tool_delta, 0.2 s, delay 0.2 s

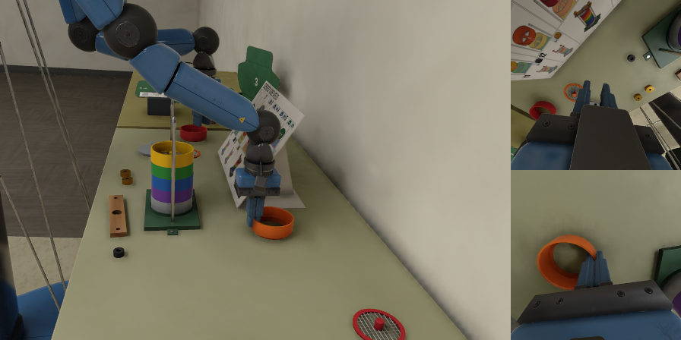R 40 484 860, 0 100 -1, -98 0 -21, 5. L -124 354 1185, 0 100 0, -66 0 -75, 22. Base. Camera 513, 4 38 92, 100 -9 0

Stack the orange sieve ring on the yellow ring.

R500500490500499500495 B500500500
